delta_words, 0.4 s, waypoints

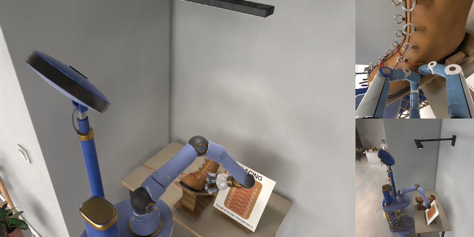R 183 1195 1102, -72 53 44, 41 85 -34, 9, tips 0 2 121, 16 8 132, -16 8 133. Base. Camera 2174, 1 57 82, 100 -2 0

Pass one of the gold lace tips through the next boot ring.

R right 22 up 16 near 14 open 7t500481511i499500501m500500500
